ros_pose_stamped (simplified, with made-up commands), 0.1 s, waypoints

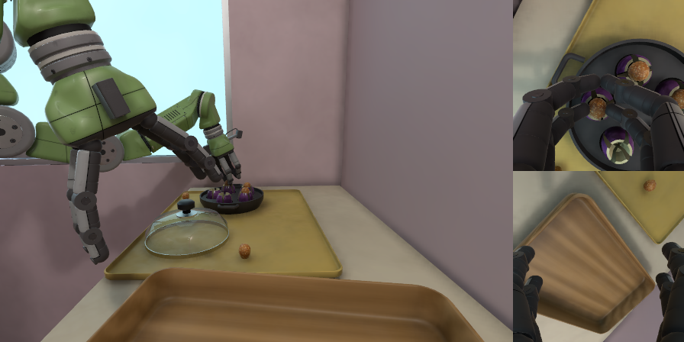R 425 -123 177, 35 13 -93, 80 47 37, 126, tips 18 -74 147, 18 74 147, -18 74 147, -18 -74 147. L 580 430 78, 34 9 -94, 27 -96 0, 0, tips 18 9 144, 18 -6 143, -18 -16 146, -18 16 146. Base. Camera 476 -438 272, 21 96 -20, 98 -21 -2
right_pose: {position: {x: 0.4253, y: -0.1229, z: 0.1767}, orientation: {x: 0.491, y: 0.850, z: 0.146, w: 0.122}}
right_gripper: {position: 0.1261}
right_thumb: {thumb_x: 0.0184, thumb_y: -0.0738, thumb_z: 0.1467}
right_index: {index_x: 0.0184, index_y: 0.0737, index_z: 0.1467}
right_middle: {middle_x: -0.0184, middle_y: 0.0737, middle_z: 0.1467}
right_ring: {ring_x: -0.0184, ring_y: -0.0736, ring_z: 0.1467}
left_pose: {position: {x: 0.5800, y: 0.4298, z: 0.0776}, orientation: {x: -0.975, y: -0.132, z: -0.177, w: 0.024}}
left_gripper: {position: 0.0000}
left_thumb: {thumb_x: 0.0184, thumb_y: 0.0089, thumb_z: 0.1437}
left_index: {index_x: 0.0184, index_y: -0.0059, index_z: 0.1429}
left_middle: {middle_x: -0.0184, middle_y: -0.0164, middle_z: 0.1463}
left_ring: {ring_x: -0.0184, ring_y: 0.0158, ring_z: 0.1462}
base: {forward: 0.0000, left: 0.0000, turn_left: 0.000}

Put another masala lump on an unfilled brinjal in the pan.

right_pose: {position: {x: 0.4246, y: -0.1232, z: 0.1760}, orientation: {x: 0.491, y: 0.850, z: 0.146, w: 0.122}}
left_pose: {position: {x: 0.5803, y: 0.4296, z: 0.0734}, orientation: {x: -0.975, y: -0.132, z: -0.178, w: 0.024}}
left_gripper: {position: 0.0228}
left_thumb: {thumb_x: 0.0184, thumb_y: 0.0198, thumb_z: 0.1464}
left_index: {index_x: 0.0184, index_y: -0.0199, index_z: 0.1467}
left_middle: {middle_x: -0.0184, middle_y: -0.0194, middle_z: 0.1463}
left_ring: {ring_x: -0.0184, ring_y: 0.0202, ring_z: 0.1470}
base: {forward: -0.0006, left: 0.0004, turn_left: 0.000}
